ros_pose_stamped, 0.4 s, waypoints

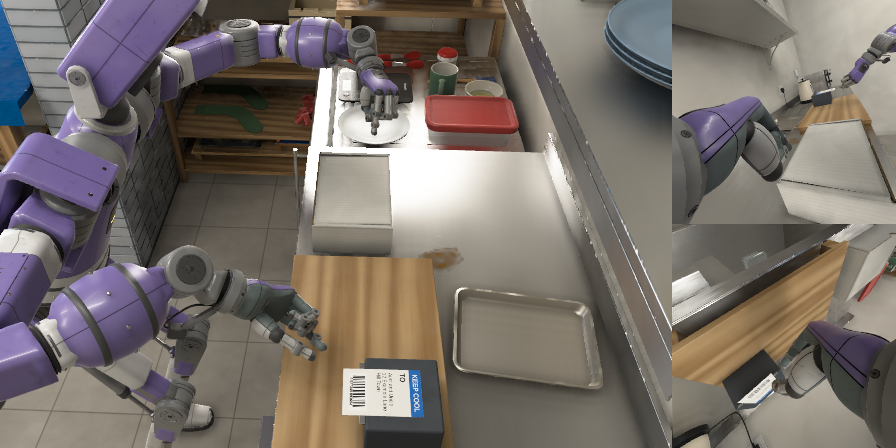R 468 -344 144, 79 -53 -31, 32 78 -54, 13, tips 15 27 124, 15 67 126, 6 43 75, -10 40 66. L 563 235 146, -2 -60 -80, -48 71 -51, 0, tips 21 -44 80, 18 -48 125, 6 -44 75, -10 -41 66. Base. Camera 521 -869 885, -3 73 -68, 100 4 0
right_pose: {position: {x: 0.4678, y: -0.3439, z: 0.1436}, orientation: {x: -0.003, y: 0.808, z: -0.330, w: 0.488}}
right_gripper: {position: 0.0134}
right_thumb: {thumb_x: 0.0151, thumb_y: 0.0265, thumb_z: 0.1241}
right_index: {index_x: 0.0150, index_y: 0.0666, index_z: 0.1256}
right_middle: {middle_x: 0.0061, middle_y: 0.0433, middle_z: 0.0745}
right_ring: {ring_x: -0.0098, ring_y: 0.0400, ring_z: 0.0662}
left_pose: {position: {x: 0.5626, y: 0.2355, z: 0.1459}, orientation: {x: 0.233, y: -0.920, z: 0.301, w: 0.088}}
left_gripper: {position: 0.0000}
left_thumb: {thumb_x: 0.0211, thumb_y: -0.0439, thumb_z: 0.0804}
left_index: {index_x: 0.0175, index_y: -0.0480, index_z: 0.1246}
left_middle: {middle_x: 0.0061, middle_y: -0.0439, middle_z: 0.0747}
left_ring: {ring_x: -0.0098, ring_y: -0.0406, ring_z: 0.0662}
base: {forward: 0.0000, left: 0.0000, turn_left: 0.000}

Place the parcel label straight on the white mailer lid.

right_pose: {position: {x: 0.4676, y: -0.3766, z: 0.1430}, orientation: {x: -0.168, y: 0.711, z: -0.411, w: 0.545}}
right_thumb: {thumb_x: 0.0147, thumb_y: 0.0269, thumb_z: 0.1249}
right_index: {index_x: 0.0146, index_y: 0.0668, index_z: 0.1256}
right_middle: {middle_x: 0.0060, middle_y: 0.0437, middle_z: 0.0742}
right_ring: {ring_x: -0.0099, ring_y: 0.0405, ring_z: 0.0660}
left_pose: {position: {x: 0.5627, y: 0.2354, z: 0.1457}, orientation: {x: 0.234, y: -0.921, z: 0.300, w: 0.088}}
left_thumb: {thumb_x: 0.0211, thumb_y: -0.0440, thumb_z: 0.0803}
left_index: {index_x: 0.0174, index_y: -0.0476, index_z: 0.1243}
left_middle: {middle_x: 0.0062, middle_y: -0.0438, middle_z: 0.0752}
left_ring: {ring_x: -0.0097, ring_y: -0.0406, ring_z: 0.0661}
